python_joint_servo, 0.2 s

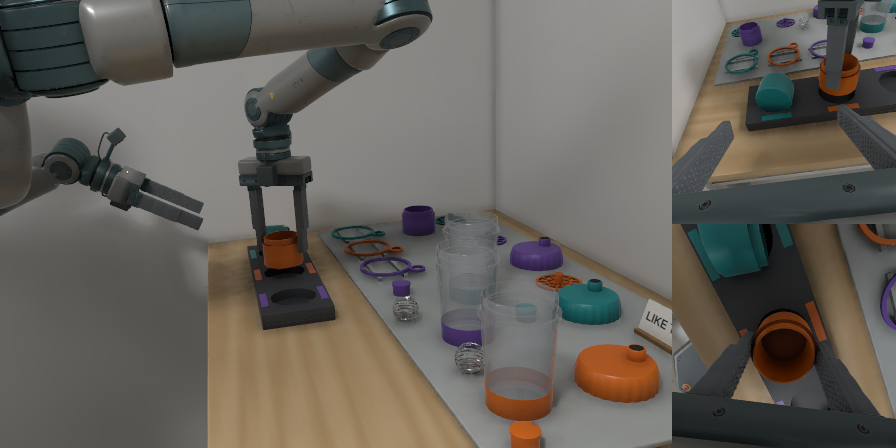R joints 98 52 -122 119 -98 66 68, 506 -296 80, -1 0 -100, -2 -100 0, 73. L joints 40 26 -65 124 29 -55 23, 528 -105 132, 43 -75 -50, -87 -50 0, 128. Torso joints 794. Base. Camera -547 -785 427, 91 33 -26, 32 -95 -7
right.servo_j([1.718, 0.913, -2.126, 2.073, -1.707, 1.146, 1.186])
right.gripper.move(0.073)
left.servo_j([0.690, 0.459, -1.132, 2.172, 0.511, -0.953, 0.400])
left.gripper.move(0.128)
torso.move(0.794)
base.move(0.000, 0.000, 0.000)

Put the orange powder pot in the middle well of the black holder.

right.servo_j([1.695, 0.909, -2.130, 2.064, -1.727, 1.131, 1.190])
right.gripper.move(0.070)
base.move(0.000, 0.000, 0.001)
